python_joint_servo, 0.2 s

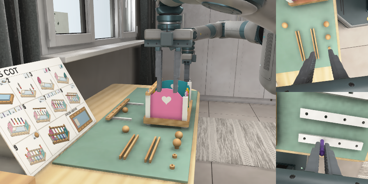R joints 95 72 -99 133 -92 85 -119, 426 -359 83, 0 0 -100, 0 -100 0, 12. L joints 112 58 -97 131 106 -91 -18, 441 275 207, 0 0 -100, -100 0 0, 35. Torso joints 581. Base. Camera 343 985 374, 25 -94 -24, -97 -25 0
right.servo_j([1.660, 1.257, -1.736, 2.324, -1.607, 1.491, -2.079])
right.gripper.move(0.012)
left.servo_j([1.949, 1.018, -1.694, 2.293, 1.848, -1.588, -0.306])
left.gripper.move(0.035)
torso.move(0.581)
base.move(0.000, 0.000, 0.000)

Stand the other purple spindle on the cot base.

right.servo_j([1.660, 1.257, -1.736, 2.326, -1.606, 1.492, -2.078])
right.gripper.move(0.000)
